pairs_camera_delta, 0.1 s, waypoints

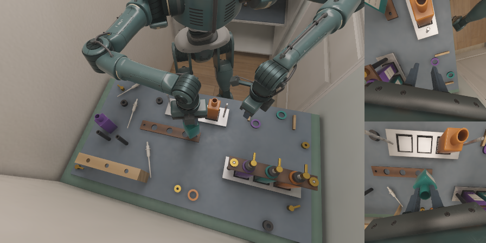R 31 0 653, 9 40 91, 100 -5 -8, 24. L 246 -36 650, 10 39 91, 69 -69 22, 32. Base. Camera 783, -9 -39 -91

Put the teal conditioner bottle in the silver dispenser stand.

R: position x=+6 y=-27 z=+8 rotation rx=-0.5 ry=-3.9 rz=-9.1 grip=-7 | L: position x=+0 y=+0 z=+0 | base forward=+0 left=-1 turn_left=+0.0
